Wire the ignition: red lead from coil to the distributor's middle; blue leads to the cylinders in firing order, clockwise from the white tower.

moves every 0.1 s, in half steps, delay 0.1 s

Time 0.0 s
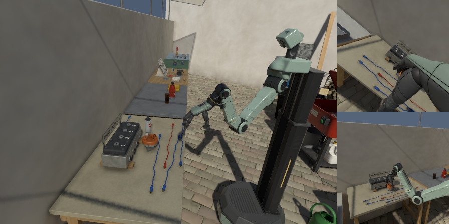C524 R550638514500600500400500504115t519487648i527625649m505626650r484626645e626649546

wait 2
Ri501500500m501500500r500488501
Ri502500500m502500500r500451492
Ri503500500m502500500r502430465
Rm502500500r503441438
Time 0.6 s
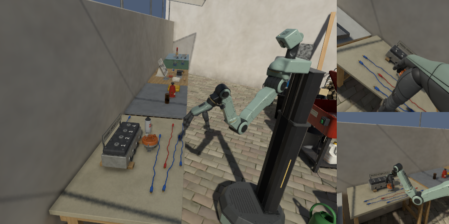C524 R550638514500600500400500504115t519487648i529625649m507626650r483591643e626649546

Rr503473445
Rr501495471
Rr500500491
hold
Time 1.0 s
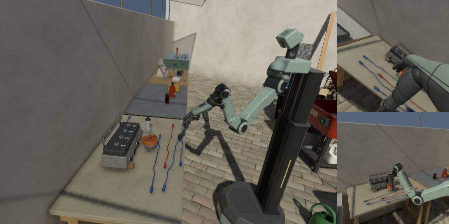C524 R550638514500600500400500504115t519487647i530625649m508626650r486548581e626649546

Rr500500499 B503500502
B510500506
B520500512
B530500518
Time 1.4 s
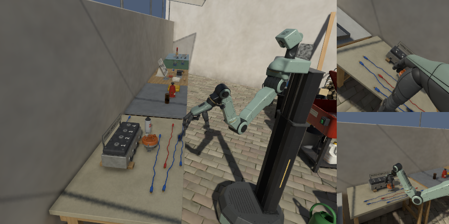C524 R549638513499600500400499503115t519487647i530625649m508626650r486548580e624649545

B538501523
R495504498 B545501528
B551501530
B556502533
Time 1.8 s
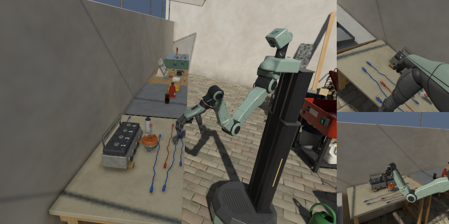C524 R537638501500600500400500496115t519487647i530625649m508626650r486548580e611649539

B559502535
R499500498 B560502534
B558502534
B555502533
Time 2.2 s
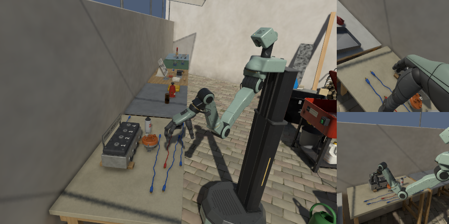C524 R521638482500600500401500485115t519487647i530625649m508626650r486548580e591649529

B551502529
B545501526
R501500502 B537501521
B530501517
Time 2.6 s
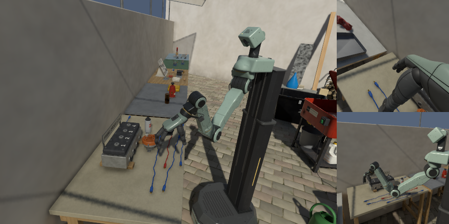C524 R509639465500600500403500477115t519487647i530625649m508626650r486548580e575649517

R504498503 B521501512
B510500505
hold
hold
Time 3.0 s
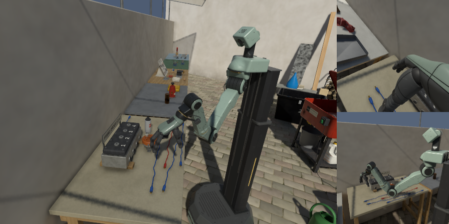C524 R505639459500600500404500474115t519487647i530625649m508626650r486548580e568649512

hold
hold
hold
hold
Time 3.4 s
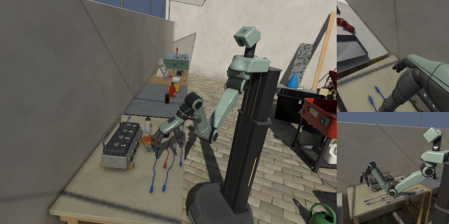C524 R506638460500600500404500474115t519487647i530625649m508626650r486548580e568649513

R501498502
hold
hold
hold
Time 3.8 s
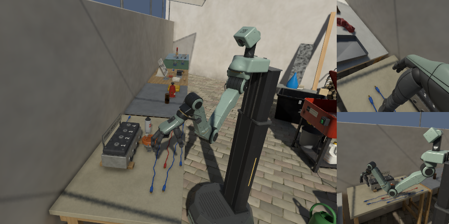C524 R506638460500600500404500474115t519487647i530625649m508626650r486548580e568649513

R500506500
R500518500e500518500
R500534500e500534500
R500546500e501544502
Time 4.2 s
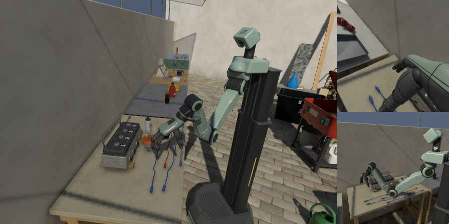C524 R506641460500600500404500474115t519487647i530625649m508626650r486548580e568650513

R500550500e504546503
R500544500e501544502
R501540502e500540500
R501536502e499538498
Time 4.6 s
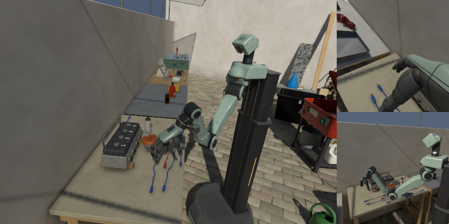C524 R506652460500600500404500474115t519487647i530625649m508626650r486548580e569660513

R500528500e496532495
Re496516495
hold
hold
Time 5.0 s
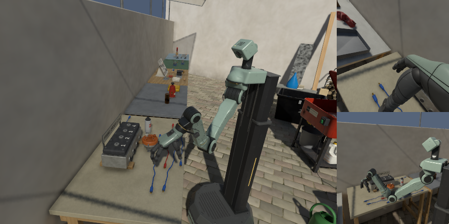C524 R506656460500600500404500474115t519487647i530625649m508626650r486548580e568667513

hold
hold
R485504520t500502501i500495501m500498500
R472506544t500505501i500492501m500494500
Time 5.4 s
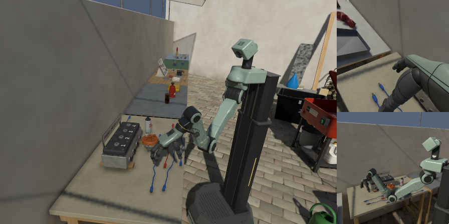C524 R506656460500600500404500473115t519487647i530625649m508626650r486548580e568667513

R462506569501504502500t500508501i500490500m500491500
R454508586501508506500t500511501i500490500m500490500
R453508593502510510500t500510501i500490500m500490500
R456506594506514513500i500490500m500490500
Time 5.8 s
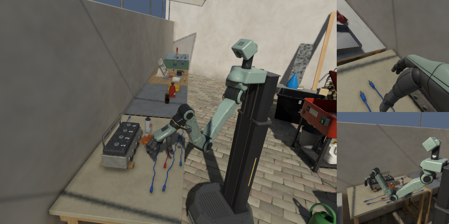C524 R496658476497600500403497477098t520496649i530611650m508615650r486548580e564670520

R461506596509516514500t500504499i500490500m500489500
R464504597509516515500t500502498i500490500m500489500
R467500599512516516500t500506499i500489500m500489500
R473498601513516518500t500508499i500489500m500489500
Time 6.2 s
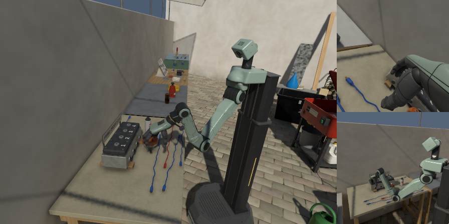C524 R487659497486599507402487488077t520504649i530598650m508601650r486548580e563676530

R476496600515514517500t500510500i500489500m500489500
R478496599518512516500t500511500i500489500m500489500
R476496600518510514500t500511500i500489500m500489500
R474496600518508514500t500511500i500495500m500493500
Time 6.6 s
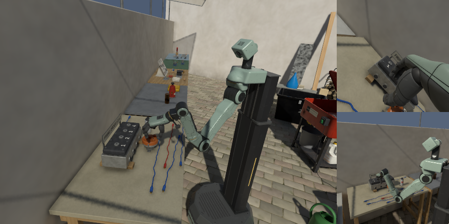C524 R481658520475595520403476496050t520516649i530584650m508587650r486548580e564681538

R474496600519506513500t500511500i500496500m500495500
R472496600519504511500t500511500m500496500
R469496599518502509500t500503499i500497499m500497499
R466496598517500508500t501518495i499490497m500489496r500501498
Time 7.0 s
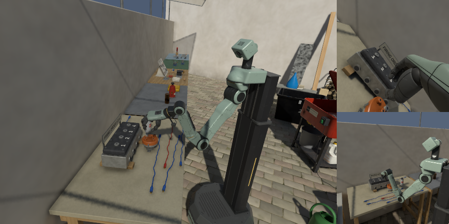C524 R474657543468589533405468496031t520529649i530578650m508580650r486548580e565685548

R466496598512500507500t500501500i500501500m500499500r500501500
R466496593507498506500t499501501m500502501r500500501
R471494580t500505500i500499500m500499500r500499500
R475494565501498502500t502523493i499489497m500490496r500500496
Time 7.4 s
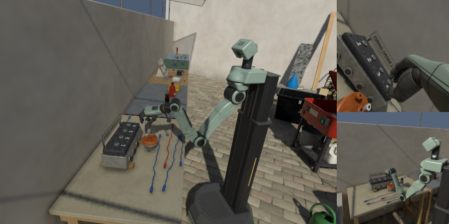C524 R467656564464585539407464492025t520534648i530578650m508577649r486549580e563687559

R482496546t500498501i501502501m500502501r500500501
R488498532r500500502
R494500516500500500500i501508502
R498500505
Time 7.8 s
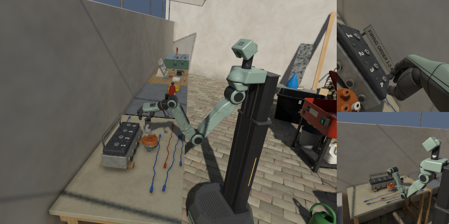C524 R463655573464585539407464491022t520536648i531578650m508578650r486548580e561686565

hold
hold
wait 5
R488498488500508500500
R476498476500516500500
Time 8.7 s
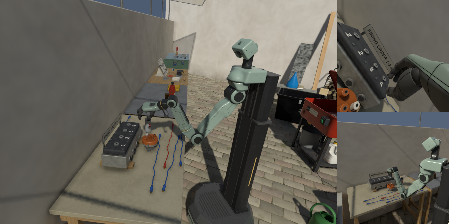C524 R463655573464585539407464491026t520533649i531579650m508579650r486548580e560686565

R467496467500524500500
R462496462500530500500
R463496460500534500500
R466496461500536500500
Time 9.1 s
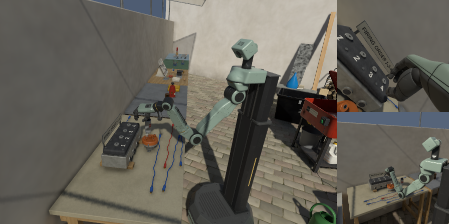C524 R457654567471585544407464508026t520533649i531579650m508579650r486548580e555681557

R468496464503534501500
R468498464503534501500
R469498462500534500500
R471496461500534500500
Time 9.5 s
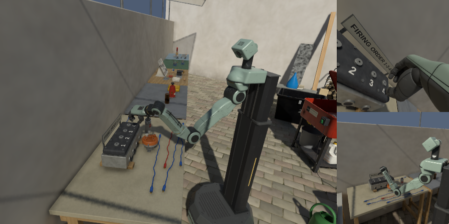C524 R450654560484585551412464532026t520533649i531579650m508579650r486548580e548671547

R473496462501532502500
R475496461500530500500
R479496464500526500500
R482496466500520500500
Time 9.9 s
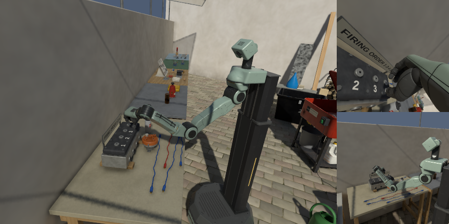C524 R445653551498585553423464553026t520533649i531579650m508579650r486548580e540656538

R488498475500514500500
R491498480498510501500
R495498489
hold
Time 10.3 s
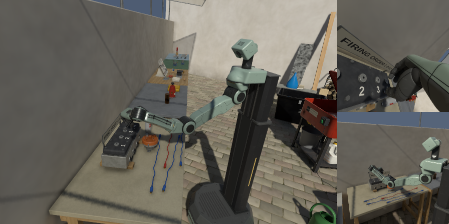C524 R442653545504585553431464563026t520533649i531579650m508579650r486548580e536644533

R500500500500500500500
hold
hold
hold
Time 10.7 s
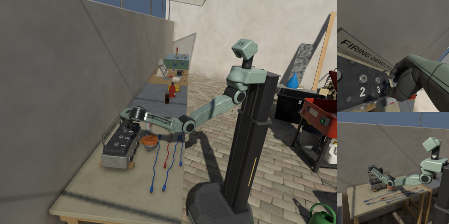C524 R442652544504585553431464563026t520533649i531579650m508579650r486548580e535643533

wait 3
R519512493497496499500
R540526486493492499500
R552536480490486498500
R560540476487484495500
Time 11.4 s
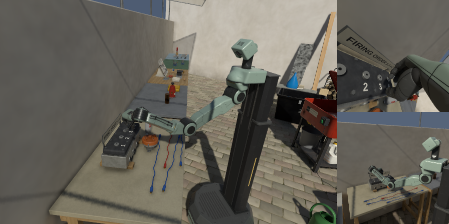C524 R446655543503586551429466562026t520533649i531579650m508579650r486548580e539650533

R566544476484480494500
R568546475481478493500
R570548474480476494500
R571548473479474492500
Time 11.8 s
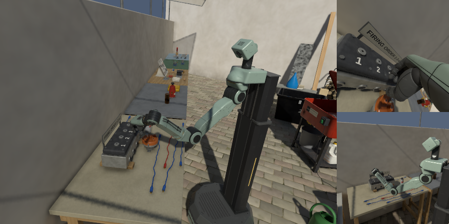C524 R459665537499592540419475553026t520533649i531579650m508579650r486548580e550667535

R572550475479474492500
R570550474477474493500
R571550473476474491500
R573552472478474491500
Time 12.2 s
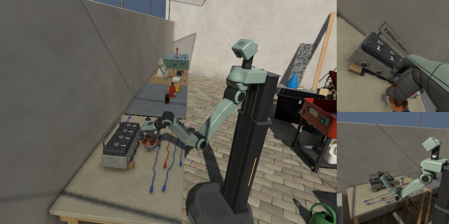C524 R475676531496597524409486539026t520533649i531579650m508579650r486548580e562681541

R573554472479474492500
R572556470480476494500
R563554475481480493500
R549552481486484493500
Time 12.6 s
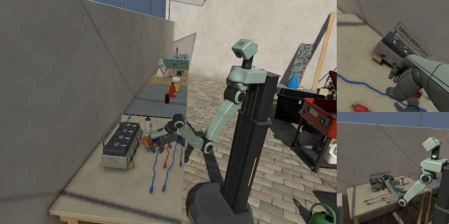C524 R491687524497600508402495521026t520533649i531579650m508579650r486548580e576692548

R530548488489490496500
R513538494495494498500
R504526498
R500512500
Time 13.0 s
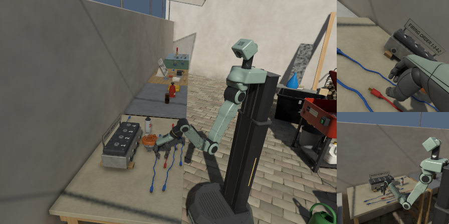C524 R499697521499600501401499513026t520533649i531579650m508579650r486548580e585697554

hold
hold
hold
hold
R512518488
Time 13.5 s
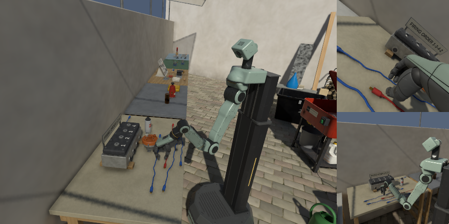C524 R499699521500600500401500513026t520533649i531579650m508579650r486548580e586698554

R523536478499498498500
R525546477
R518546483
R509538491
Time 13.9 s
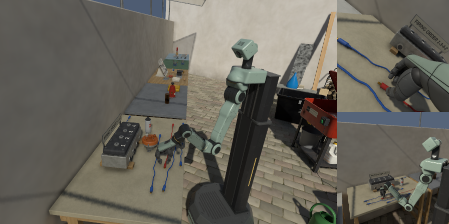C524 R503707517500600500401500512026t520533649i531579650m508579650r486548580e591699555

R503526496498498501500
R502514499
hold
Rt500505500i500495500m500496500
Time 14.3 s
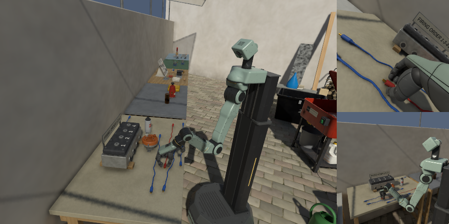C524 R504711516500600499401500511026t520534649i531579650m508579650r486548580e594701557

Rt500506500i500494500m500495500
Ri500494500m500495500
Rt500507500i500494500m500495500
R496506502t500507500i500494500m500495500
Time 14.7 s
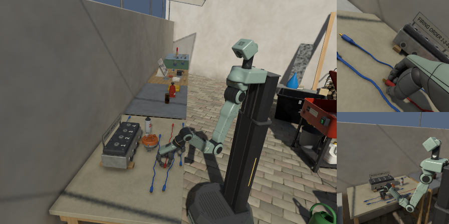C524 R504711516500600499401500511018t519536649i531573650m508574650r486548580e594701557

Rt500508499i500493500m500495500
Rt500505499i500497500m500494500
Rt500508498i499497499m500498499
Rt501513497i499495498m500497498r500500498
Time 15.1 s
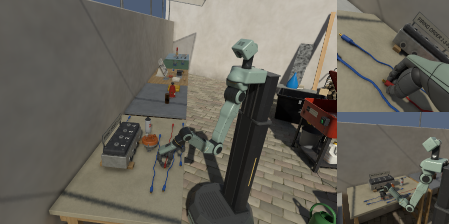C524 R504710516500600499401500511012t519537650i531568651m508569651r486548580e594701557

Rt501518495i499493497m500496497r500500496
Rt502519494i499493497m500495497
Rm499494497r500500496
Rr500500497
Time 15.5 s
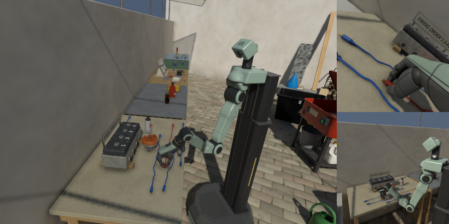C524 R504711516500600499401501511011t519539649i532568650m508570650r487548576e594701557

Rt502517495r500500497
Ri498492497r500501497
R498492501t502522493i497490496m500491496r500501497
R499466503504500500500t502523493i497489496r500501497
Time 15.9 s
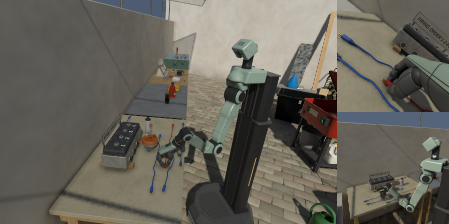C524 R504711516501600499401501511011t519539649i531569650m508570650r486549572e594701557

R501442506512498503500t503523493r500501497
R501430513522492505500m499490496r500501497
R503432521529490506500
R503440525535490508500r500502499
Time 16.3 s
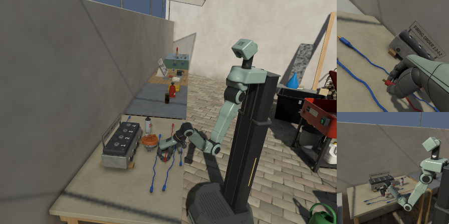C524 R504698519497599511400496507010t519540649i531569650m508570650r486550568e590699553

R501452530537488507500
R497458532534488506500
R495462536535488508500
R492468535537490507500
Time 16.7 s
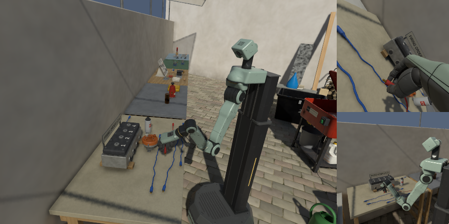C524 R503687527489593536401490497010t519540649i531569650m508570650r486552568e587697549

R489472534537490507500
R485476534535488508500
R485478534535488508500
R483480534535490508500
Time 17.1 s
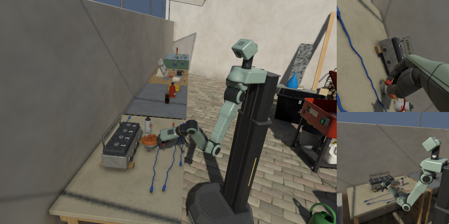C524 R500681535480579558402486485010t519540649i531569650m508570650r486552568e588697548

R481482535535490508500
R481482535535488508500
R479484536535488508500
R478486537535488508500
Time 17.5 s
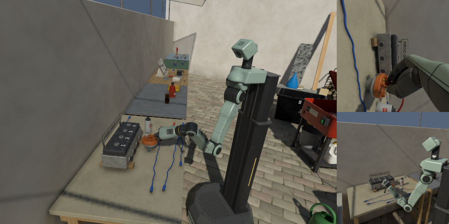C524 R496676544470560574405486473010t519540649i531569650m508570650r486552568e591699551

R478484537535488508500
R476486538535490508500
R471486538535488508500
R469488541535488508500
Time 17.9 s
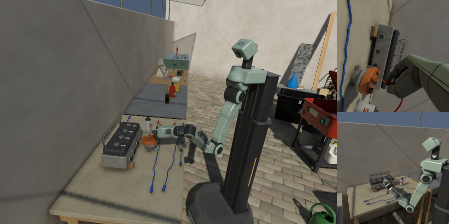C524 R490671552461538584408489462010t519540649i531569650m508570650r486552568e595701556

R464492541535488508500
R457500540535488508500
R456510534530490508500
R464524526525492506500
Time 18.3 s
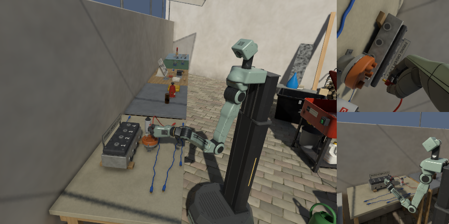C524 R481669561452513587412495452010t519540649i530569650m508570650r486552568e599702562

R477532517518492505500
R490534507510494502500
R498524501504498500500
R500512500
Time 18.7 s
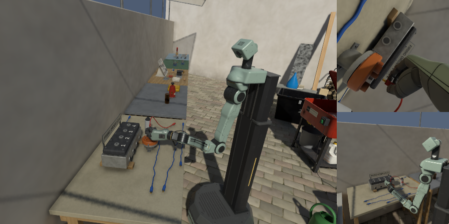C524 R476675564448502586414499448010t519540649i530569650m508570650r486552568e602704565

hold
R500500500
hold
hold
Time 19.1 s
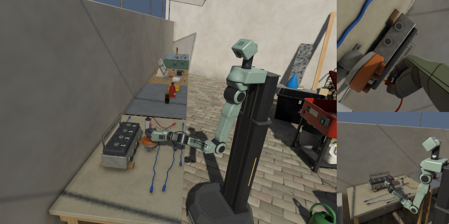C524 R476676564448502586414499448010t519540649i530569650m508570650r486552568e603704566

hold
R502508499501500502500t502522493m500489495
R504516498
R502516499
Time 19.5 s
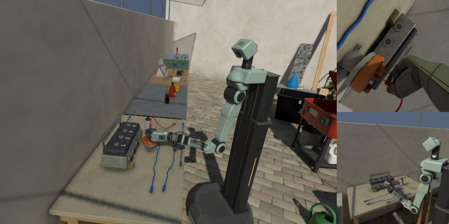C524 R476677564448501586414498448010t519540649i530569650m508570650r486552568e603704566

R500512500
R500510500
R500508500
hold
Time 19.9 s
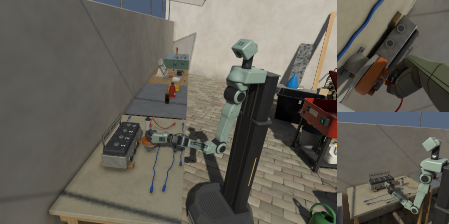C524 R476680564448501586414498448010t519540649i530569650m509570650r486552568e604704566

R500504500
hold
hold
hold
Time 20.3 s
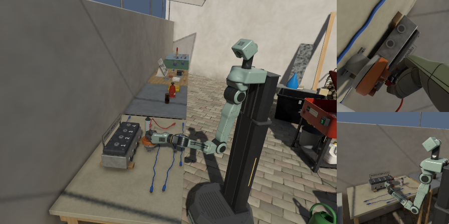C524 R476680564448501586414498448010t519540649i530569650m509570650r486552568e605704566

R503506501t504531488i497484494m498485492r500499500
R504514503t505539483i497480492m498481489
R504524503t506540482m498481489
R502526504i496479491
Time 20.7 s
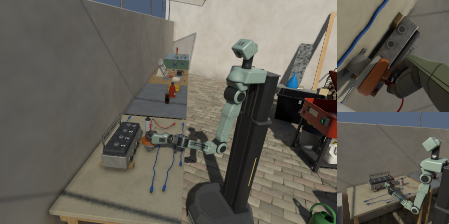C524 R477681564448501585415498448009t519541649i532569650m509569649r486551568e605704567

R502522504m498481490
R504512503
hold
R502510504
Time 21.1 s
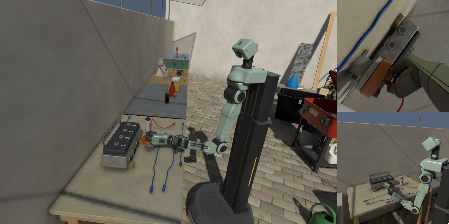C524 R477683564448500585415498448009t519541649i531569650m508569650r486551568e606704567

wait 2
R502506504t506537484i496480491m499482490
R504502503t506535486i496481492m499483491
R504498503t505533487i496482493
R502496504t504532487m497484492
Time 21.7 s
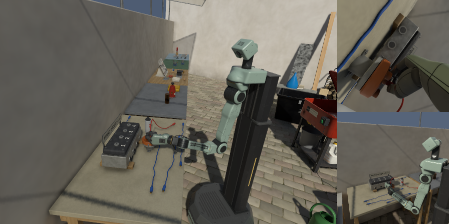C524 R477683564448501585415498448009t520541649i531569650m510569649r486551568e606704567

R503494501t504531488i497482493
hold
Rt503530488i497482493m498485492
Ri496483493
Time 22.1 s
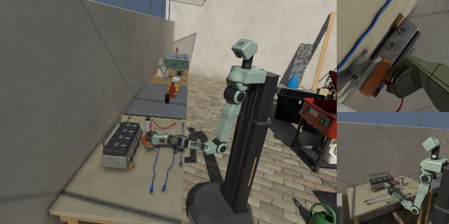C524 R477682564448501586414499448010t520541649i532569651m508569650r486551568e606704567

Rt503530489
Rt501515496i498491497m500492497
R501498502t500499500i501500500m501500500
R502500504m501501500
